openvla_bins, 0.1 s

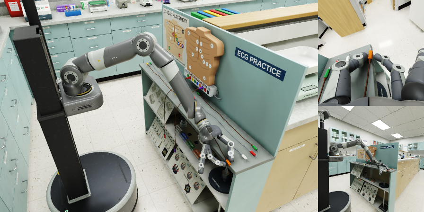R 301 242 1057, 46 80 -39, -86 51 3, 17, tips 0 -21 176, 30 125 157, 0 19 178, -30 124 157. Base. Camera 1580, -2 -83 -56

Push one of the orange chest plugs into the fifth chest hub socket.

128 128 128 128 128 128 29 128 128 128 128 128 128 128 128 128 128 128 128 128 128 128
